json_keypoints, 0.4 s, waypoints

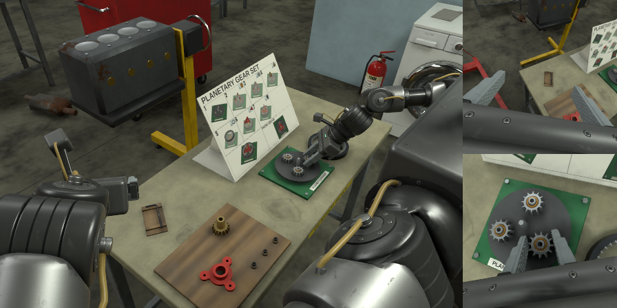R 481 -308 48, 47 33 -82, 58 -81 0, 39. L 491 382 403, 72 -40 -56, -53 -84 -8, 110. Base. Camera 45 527 821, 53 -56 -64, -72 -69 1
{"right": {"points": [425.2, -348.1, 146.3, 464.1, -284.2, 48.0, 498.3, -332.2, 48.0]}, "left": {"points": [404.1, 430.2, 470.7, 456.4, 327.4, 397.7, 525.4, 437.1, 408.5]}, "base": [0.0, 0.0, 0.000]}

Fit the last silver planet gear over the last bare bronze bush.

{"right": {"points": [425.0, -348.0, 145.4, 459.7, -278.1, 47.1, 502.7, -338.3, 47.3]}, "left": {"points": [404.3, 430.5, 470.6, 456.6, 327.8, 397.6, 525.6, 437.4, 408.4]}, "base": [0.2, 0.0, 0.000]}
